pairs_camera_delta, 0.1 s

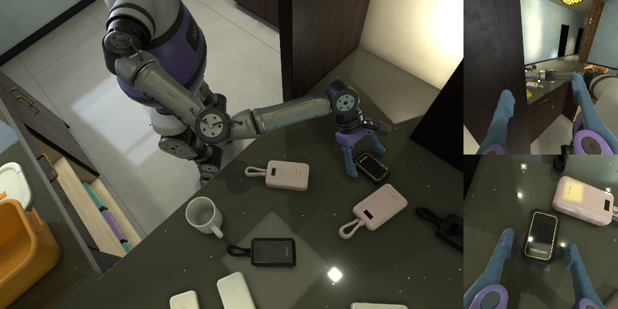R 369 16 827, 49 74 46, -78 61 -14, 90. L 8 -660 798, 0 92 -38, -99 -4 -10, 100. Camera 824, -18 -44 -88

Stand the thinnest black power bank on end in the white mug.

R: position x=+0 y=+0 z=+0 grip=-40 | L: position x=+0 y=+0 z=+0
